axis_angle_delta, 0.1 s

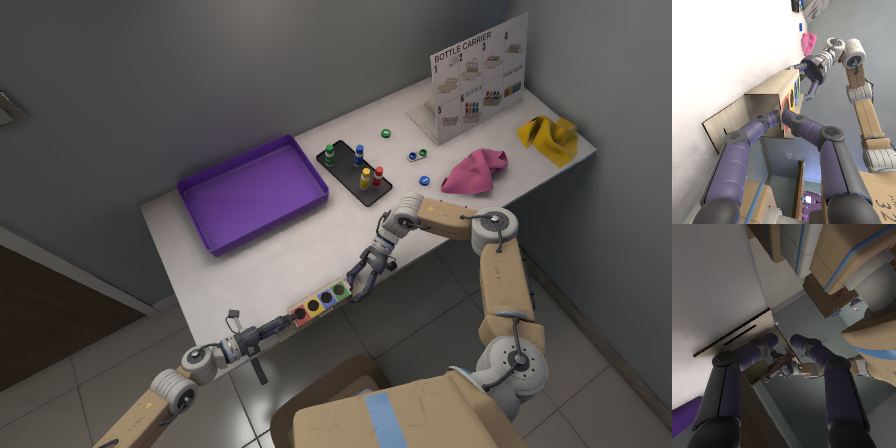R 346 -193 24, -32 83 -46, -81 2 59, 13, tips 0 -15 146, 0 15 147. L 376 -24 46, -4 -97 -24, -6 -24 97, 0, tips 0 4 144, 0 -8 146. Base. Camera 164 1 963, 37 -27 -89, -55 -83 2

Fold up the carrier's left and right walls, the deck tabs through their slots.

right position: 0.0 -1.5 0.4; rotation: -0.04 -1.00 -0.01 3.0; gripper: 1.1; thumb: 0.0 0.1 0.0; index: 0.0 -0.1 0.0
left position: 0.0 0.0 -0.1; rotation: 0.74 0.66 0.10 0.3; thumb: 0.0 -2.6 -1.7; index: 0.0 4.2 -3.3
base: 0.0 0.0 0.0
